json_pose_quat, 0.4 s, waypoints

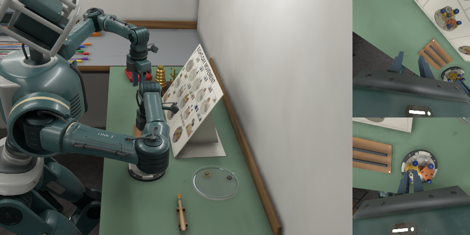R 366 -65 83, 0 0 -100, 34 -94 0, 11. L 362 235 147, 0 0 -100, 41 -91 0, 40. Base. Camera 202 -1179 935, 18 82 -55, 98 -19 5
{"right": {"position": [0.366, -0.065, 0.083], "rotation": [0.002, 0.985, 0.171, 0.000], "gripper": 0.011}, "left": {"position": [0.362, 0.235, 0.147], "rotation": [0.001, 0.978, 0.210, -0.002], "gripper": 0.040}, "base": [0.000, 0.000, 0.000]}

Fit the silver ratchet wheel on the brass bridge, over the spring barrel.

{"right": {"position": [0.364, -0.063, 0.080], "rotation": [0.000, 0.985, 0.171, -0.001], "gripper": 0.000}}
